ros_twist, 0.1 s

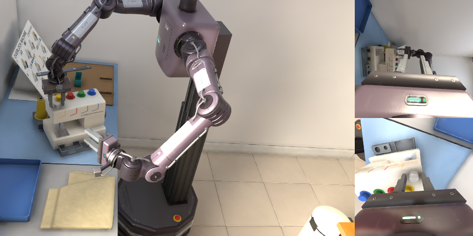R 576 13 237, 0 -1 -100, 98 19 0, 40. L 486 395 379, 56 -83 0, 0 -1 100, 32. Base. Camera 627 1388 1282, -33 -72 -61, -94 28 18

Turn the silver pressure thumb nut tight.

right_twist: {linear: {x: 0.000, y: 0.000, z: 0.000}, angular: {x: 0.00, y: 0.00, z: 0.98}}
right_gripper: {position: 0.003}
left_twist: {linear: {x: 0.000, y: 0.000, z: 0.000}, angular: {x: 0.00, y: 0.00, z: 0.00}}
left_gripper: {position: 0.032}
cmd_vel: {linear: {x: 0.000, y: 0.000}, angular: {z: 0.00}}
